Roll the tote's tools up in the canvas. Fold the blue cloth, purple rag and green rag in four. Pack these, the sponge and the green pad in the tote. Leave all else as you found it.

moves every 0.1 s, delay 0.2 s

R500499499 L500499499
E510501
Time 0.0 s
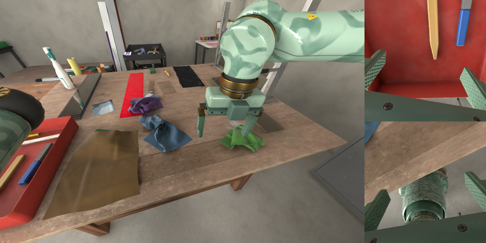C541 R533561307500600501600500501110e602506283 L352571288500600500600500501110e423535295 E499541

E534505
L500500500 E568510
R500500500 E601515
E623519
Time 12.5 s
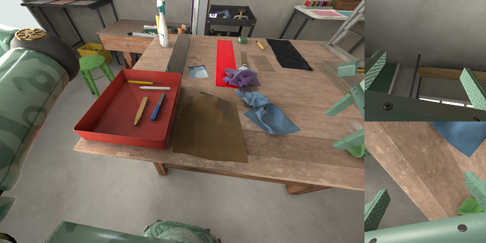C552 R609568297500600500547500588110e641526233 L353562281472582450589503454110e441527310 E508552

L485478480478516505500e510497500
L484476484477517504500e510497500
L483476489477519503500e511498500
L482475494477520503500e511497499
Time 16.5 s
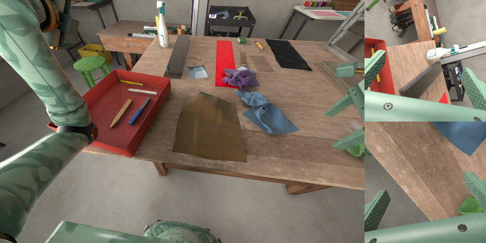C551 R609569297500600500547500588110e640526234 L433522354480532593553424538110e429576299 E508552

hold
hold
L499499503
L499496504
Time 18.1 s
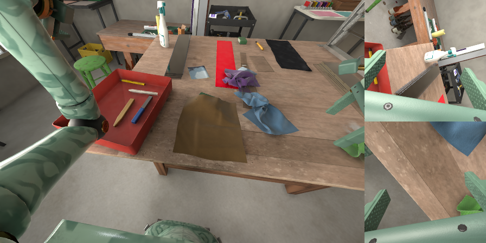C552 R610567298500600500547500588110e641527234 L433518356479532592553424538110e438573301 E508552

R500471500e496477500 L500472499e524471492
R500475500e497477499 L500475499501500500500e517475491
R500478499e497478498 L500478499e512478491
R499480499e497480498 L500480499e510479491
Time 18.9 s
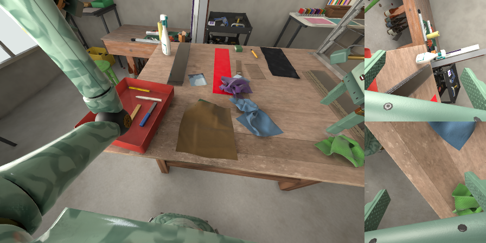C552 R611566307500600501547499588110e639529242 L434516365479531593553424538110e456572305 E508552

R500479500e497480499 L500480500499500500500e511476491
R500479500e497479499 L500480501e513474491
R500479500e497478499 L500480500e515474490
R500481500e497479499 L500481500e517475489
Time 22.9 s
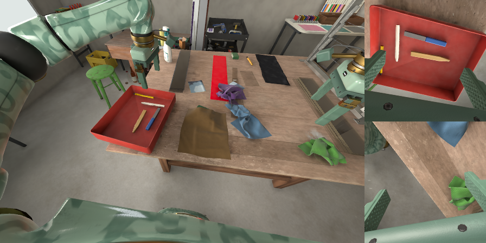C552 R612569316500600500547500588110e638529250 L474572360498600505473504404110e421528311 E508552

L500499498499500499500
hold
hold
L500500500
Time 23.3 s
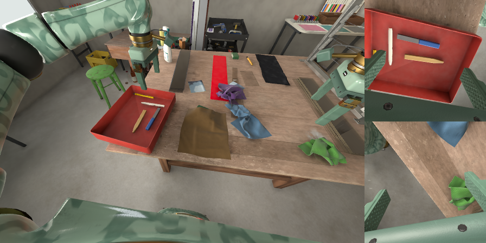C552 R612569316500600500547500588110e638529250 L474572358500600500472500404110e421526310 E508552

R500501500 L500501500
R500505500e501507501 L500505500e500505501
R500512500e501515502 L500512500e499512503
R500519500e502521502 L500520500e498518505
R500525501e503524502 L500525501499500500500e497523505
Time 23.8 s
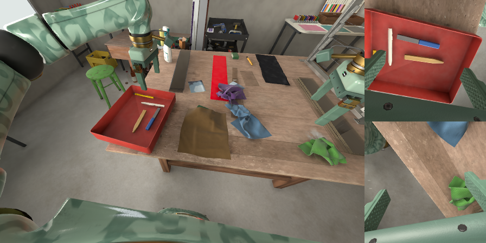C552 R612570316500600500547500588110e638530250 L474572358500600500472500404110e421527310 E508552

R500526500e503525502 L500526501e497524506
R500524499e503525502 L500524500e496524506
R500523499e503526503 L499524499e496524506
R500522500499500500500e503524503 L500522499e496522505
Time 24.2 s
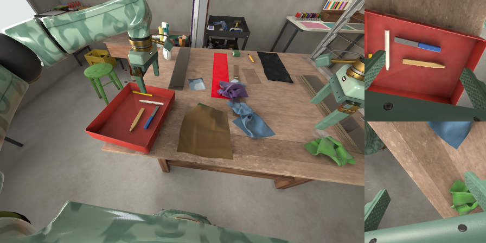C552 R611571313500600500547500588110e638531247 L474574355500600499472499404110e419528309 E508552

R500521500e503521503 L500520500e497520505
R500518500e503520502 L500518500e497519505
R500517499e503520501 L499517499e497518505
R500517499e503519501 L499517499e497517505
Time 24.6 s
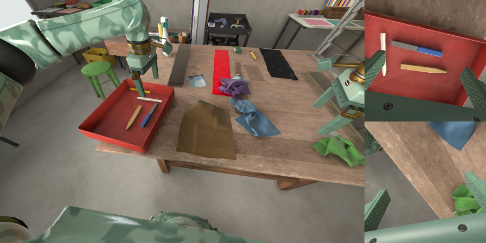C552 R611572309500600499547501588110e639532244 L473575351500600499472499404110e417528307 E508552

R500518499e503520501 L500517499e497517505
R500517500e503519502 L500517499e497517505
R500516500e503519501 L500516500e497516505
R500515499e503519501 L500516499e497516505
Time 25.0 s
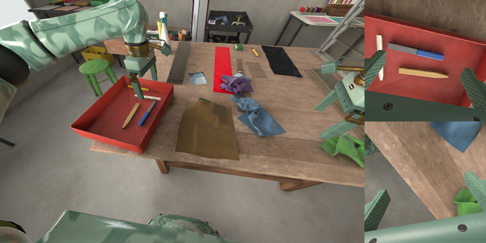C552 R610572305500600499547501588110e640533242 L472574348500600499472499404110e415528306 E508552

R499516498e503519501 L500516499e496516505
R499515499501500500500e503520501 L500514499e496515505
R500511499e503519501 L499510499501500500500e496513505
Re502512501
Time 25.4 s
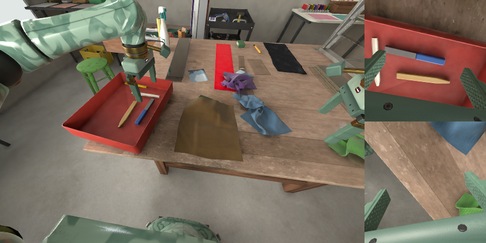C552 R610571301500600499547501588110e641534238 L472573343500600499472499404110e412527304 E508552

R500500498 L500500498
hold
hold
hold
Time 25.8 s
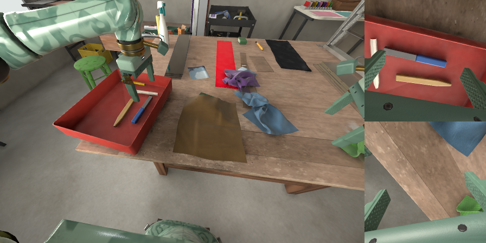C552 R610568298500600500547500588110e641532235 L471570340500600500472500404110e411524302 E508552

L500506500
L500512500
L501520500
L502525501
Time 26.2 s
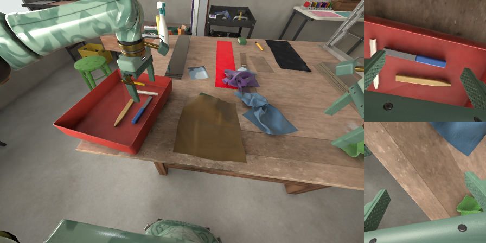C552 R610568298500600500547500588110e641532236 L472572340500600500472500404110e411526302 E508552

L503527501
L503527500
L502527500
L502527500
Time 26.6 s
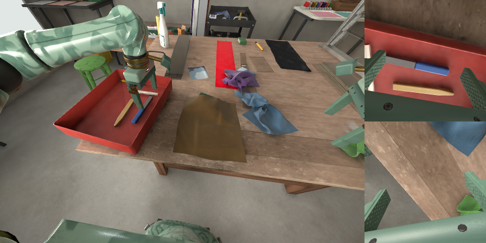C552 R610568298500600500547500588110e641532236 L472581341500600500472500404110e411531303 E508552

L502522500
L502516500
L501508500500500500500
hold
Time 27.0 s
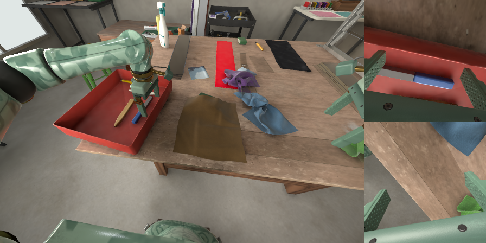C552 R610568298500600500547500588110e641532235 L473592341500600500472500404110e412538303 E508552

hold
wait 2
L502500499
L504500499
L507500499
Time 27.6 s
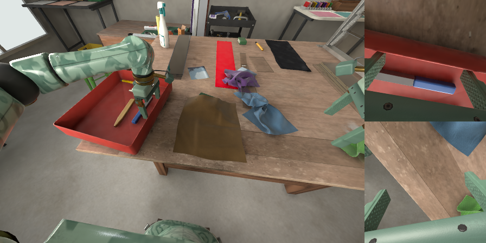C552 R610568298500600500547500588110e641532236 L474594341500600500472500404110e412539303 E508552

L510499499
L511499500500499500500
L511499501500498500500
L511499502500497500500
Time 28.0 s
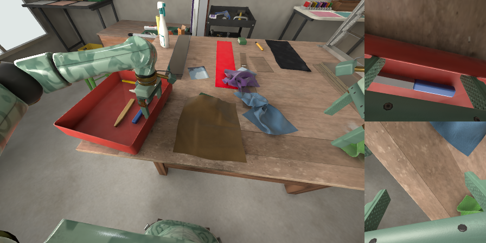C552 R610568298500600500547500588110e641532236 L477594341500600500473500404110e415539305 E508552

L510499502
L511499502500498499500
L510499502501498499500
L511500502501497500500
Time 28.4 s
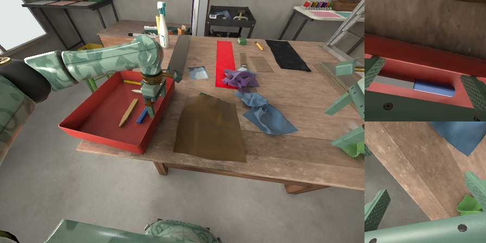C552 R610568298500600500547500588110e641532236 L481594342500600500476499403110e419538306 E508552

L510500502
L510500502500498500500
L510499503500498500500
L511499503500497500500
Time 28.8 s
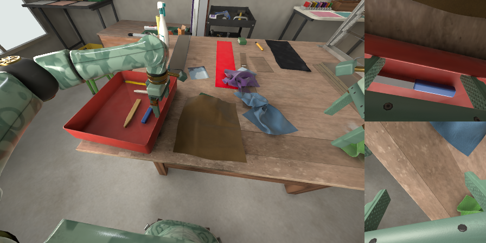C552 R610568298500600500547500588110e641532236 L485594343500600500479500402110e423538307 E508552

L511499502
L511499502500498499500
L511499502500497499500
L510499502500497500500
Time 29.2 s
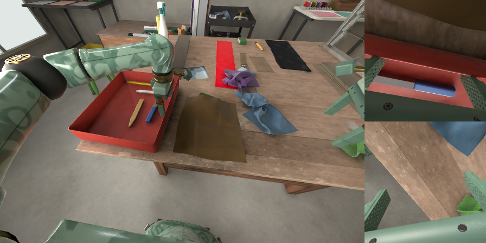C552 R610568298500600500547500588110e641532236 L489594344500600500482500402110e427538309 E508552

L510499502
L508499502501498500500
L506499502
hold
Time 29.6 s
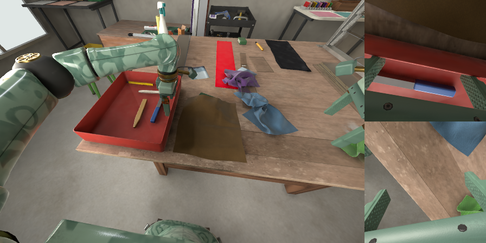C552 R610568298500600500547500588110e641532236 L494594345500600499485499401110e431538310 E508552

L501500500
hold
hold
L494493500500498500495
L486487500500495500488
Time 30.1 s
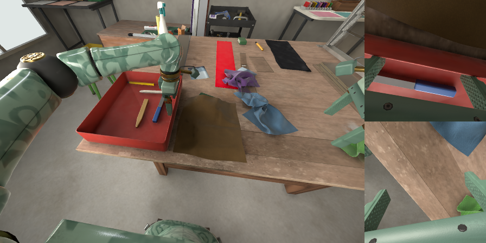C552 R610568298500600500547500588110e641532236 L495594346500600500486500401110e433538310 E508552

L477483500500492500500
L474485499499489500495
L479489500499486500500
L486495500500483500495
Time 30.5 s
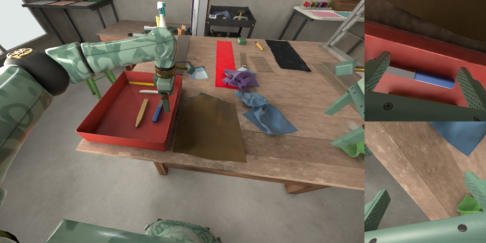C552 R610568298500600500547500588110e641532236 L490590346500600500493500400098e428535309 E508552

L490497499500482500500
L491498499500482500495
L490498499500482500500
L489498499500482500495
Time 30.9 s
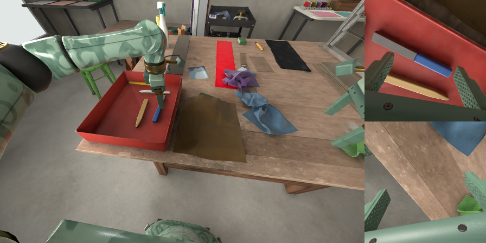C552 R610568298500600500547500588110e641532236 L483587346500600500519500402083e422531307 E508552

L489498499500482500500
L488499499500481500495
L488499499500482500500
L488499498499482500495
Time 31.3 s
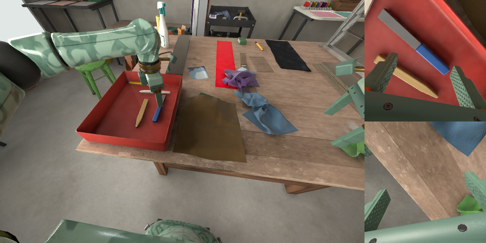C552 R610568298500600500547500588110e641532236 L478586346500600500544500410073e418529306 E508552

L489499498499482500500
L488499499500482500495
L488499499500482500500
L489499499500482500495
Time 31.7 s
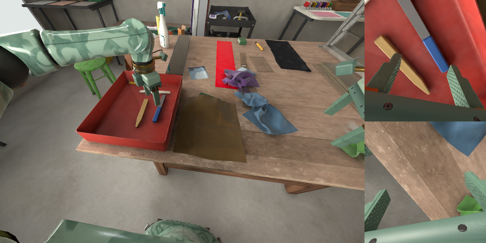C552 R610568298500600500547500588110e641532236 L474586345500600499563499423068e415528304 E508552

L490499499500482500500
L491500499500482500495
L491500499500482500500
L491501499500482500497
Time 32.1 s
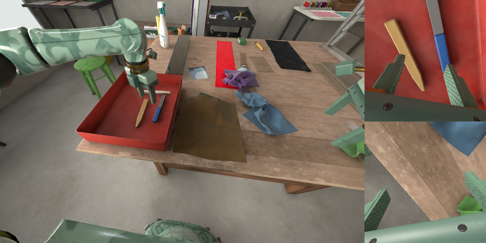C552 R610568298500600500547500588110e641532236 L470586345500600500581500442058e412526303 E508552

L489502499500482500500
L487505499500482500500
L487510499500482500500
L488513499500483500500
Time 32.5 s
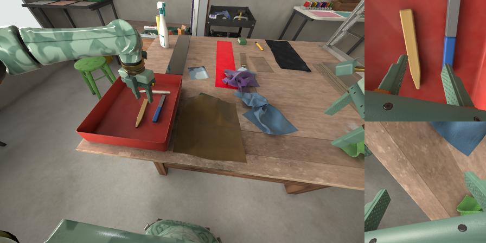C552 R610568298500600500547500588110e641532236 L466587345500600500594500465050e409525301 E508552

L491513498500486500500
L494510499500489500500
L498505499500494500500
hold
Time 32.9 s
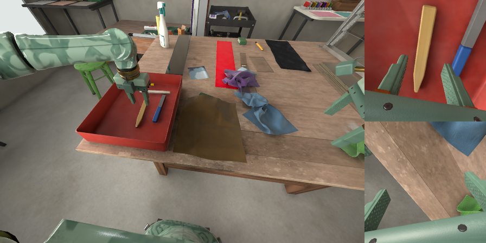C552 R610568298500600500547500588110e641532236 L461592345500600500599500489050e406526299 E508552

hold
hold
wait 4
L500503499
L500508498500500500496
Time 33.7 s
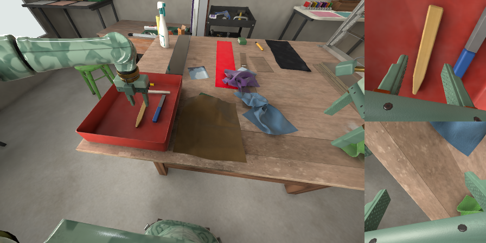C552 R610568298500600500547500588110e641532236 L460593345500600500600500494050e405527299 E508552

L500514497
L501517497
L501515497
L500511497
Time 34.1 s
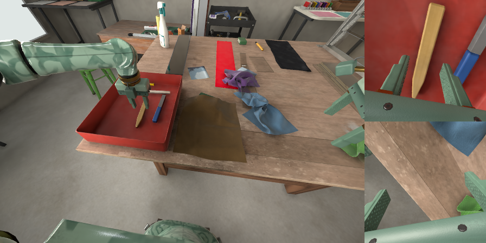C552 R610568298500600500547500588110e641532236 L460597344500600499600500494046e405528300 E508552

L500506498
hold
hold
hold
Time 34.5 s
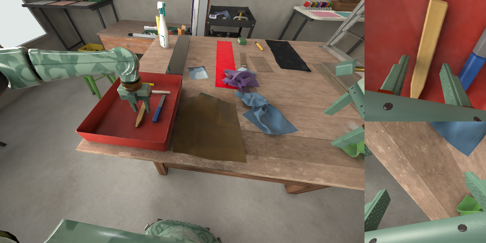C552 R610568298500600500547500588110e641532236 L461602343500600500600500494046e405531300 E508552

L500500500
L500502500
L500503500
L500504499
L500504499
L500504499
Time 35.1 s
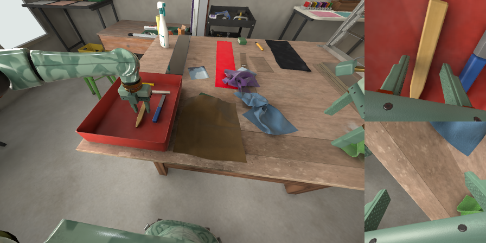C552 R610568298500600500547500588110e641532236 L461602343500600499600500494046e406531300 E508552

L500503500
L500504500
L500504500
L500504499
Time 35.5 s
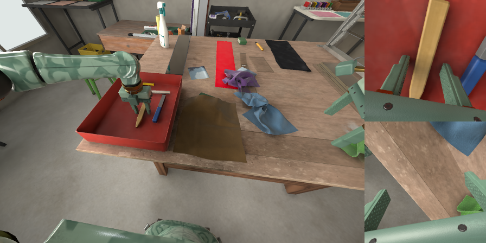C552 R610568298500600500547500588110e641532236 L461604343500600500600500494046e406532300 E508552

L500499500
hold
hold
hold
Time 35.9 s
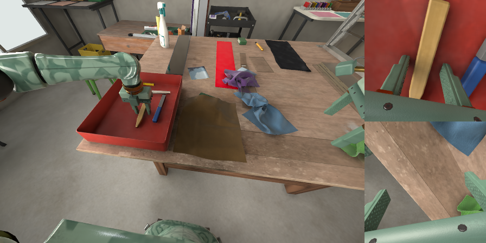C552 R610568298500600500547500588110e641532236 L461605344500600500600500494046e406533300 E508552

hold
L500500499
L500500499501500500494
hold
L499500499500500500494
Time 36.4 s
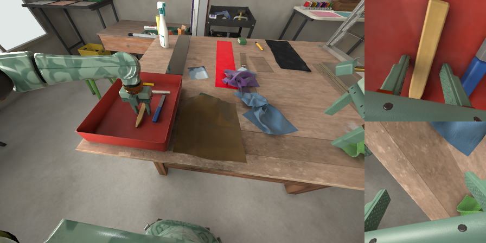C552 R610568298500600500547500588110e641532236 L461605343500600500600500494046e406533300 E508552

hold
L500500500500500500494
hold
L500499500500500500494
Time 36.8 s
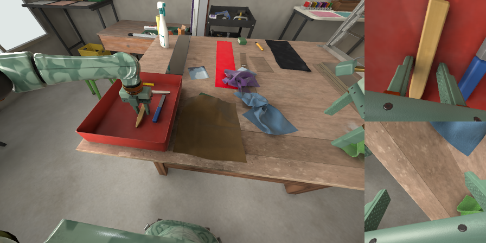C552 R610568298500600500547500588110e641532236 L461605343500600500600500494030e406533300 E508552

hold
L500500500500500500494
hold
L500500499500500500494
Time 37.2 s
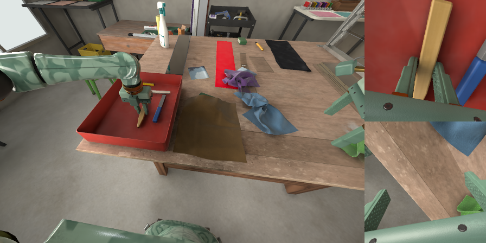C552 R610568298500600500547500588110e641532236 L461605343500600500600500494021e406533300 E508552

hold
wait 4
L500490499500501500500
L501480499500502500500
L503466500501503500500
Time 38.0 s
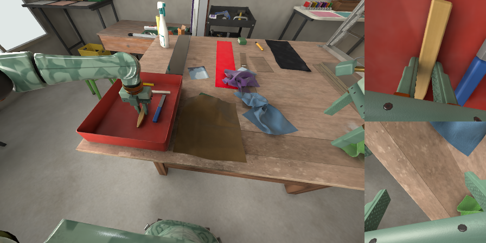C552 R610568298500600500547500588110e641532236 L461605343500600500600500494021e406533300 E508552

L504458499500504500500
L507454497500504500500
L510457496500505500500
L513468494500509501500
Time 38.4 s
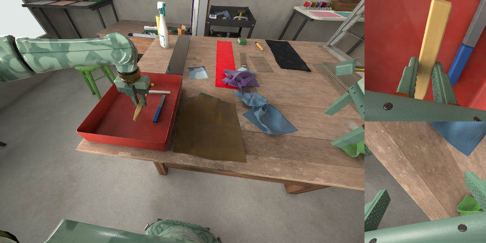C552 R610568298500600500547500588110e641532236 L463588343501600500599499489021e405524299 E508552

L517480493499514501500
L520490491499517500500
L522494491500518500500
L523497489500518500500
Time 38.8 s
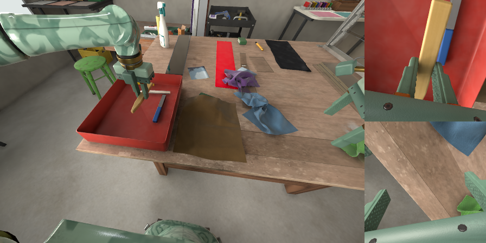C552 R610568298500600500547500588110e641532236 L468579341500600500597500474021e408520300 E508552

L524498489500518500500
L525499489500519500500
L525499489500519500500
L525499488500518499500
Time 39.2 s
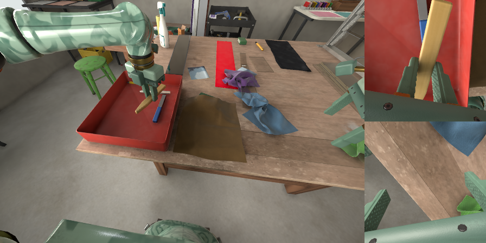C552 R610568298500600500547500588110e641532236 L479578336500600500585500447021e415520303 E508552

L525499488500518499500
L525499489500518500500
L525498489500518500500
L525498489500518500500
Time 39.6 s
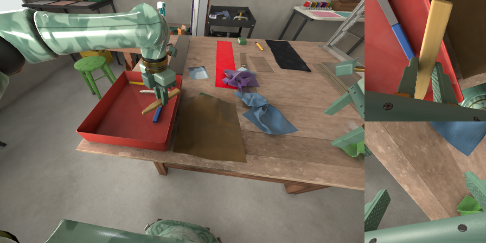C552 R610568298500600500547500588110e641532236 L489577332500600500570500429021e420520305 E508552

L525499489501519500500
L525499489500519500500
L525499488500518499500
L524499489500518499500
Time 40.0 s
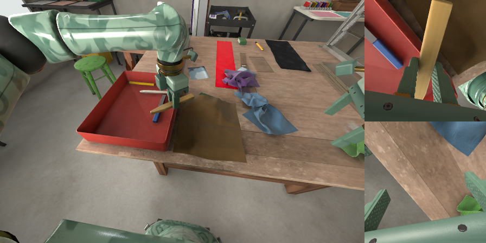C552 R610568298500600500547500588110e641532236 L499577328500600500548501413021e429521308 E508552

L524500489500518500500
L525502490500518500500
L527504490501518500500
L532509489501518500500
